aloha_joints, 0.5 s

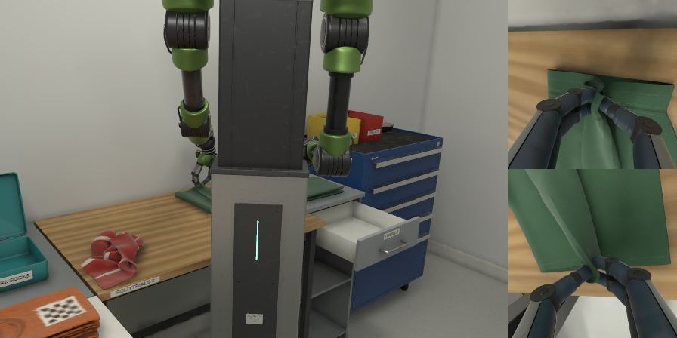R joints -4 -4 92 51 -111 66, 378 -84 879, -8 26 -96, 57 -78 -26, 0, tips 0 -8 145, 12 7 147, -12 7 146. L joints 3 28 52 14 -65 120, 623 273 850, -17 32 -93, 60 -71 -36, 1, tips 0 14 144, 12 -4 146, -12 -4 146. Torso joints 758. Base. Camera -1296 -12 1497, 96 2 -28, 3 -100 3
[0.056, 0.480, 0.906, 0.251, -1.139, 2.098, 0.00, 0.000, 0.014, 0.144, 0.012, -0.004, 0.146, -0.012, -0.004, 0.146, -0.067, -0.064, 1.607, 0.894, -1.943, 1.148, 0.00, 0.000, -0.008, 0.145, 0.012, 0.007, 0.147, -0.012, 0.007, 0.146, 0.758, 0.000, 0.000, 0.000]

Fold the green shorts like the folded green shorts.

[0.035, 0.523, 0.789, 0.224, -1.065, 2.106, 0.00, 0.000, -0.009, 0.133, 0.012, 0.013, 0.138, -0.012, 0.013, 0.137, 0.007, 0.030, 1.378, 0.893, -1.949, 1.021, 0.00, 0.000, 0.015, 0.132, 0.012, -0.012, 0.137, -0.012, -0.010, 0.138, 0.758, 0.000, 0.000, 0.000]
